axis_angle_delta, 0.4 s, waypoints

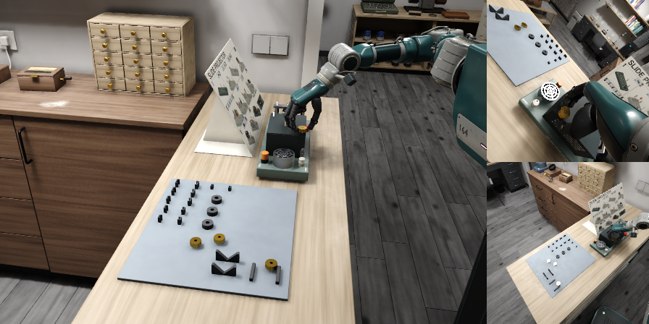R 347 -408 136, 2 1 -100, 100 7 2, 35, tips 13 23 124, 25 72 125, 7 73 125, -10 42 59, -22 41 54. Base. Camera 672 782 695, -11 -87 -49, -99 12 2

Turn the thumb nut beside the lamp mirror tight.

position: 0.1 0.1 0.0; rotation: 0.30 0.95 -0.01 0.1; gripper: 3.5; thumb: 0.1 -0.1 0.1; index: -0.1 0.0 0.0; middle: 0.0 -0.1 0.0; ring: 0.0 -0.1 0.5; little: 0.1 -0.2 0.4
base: 0.0 0.0 0.0
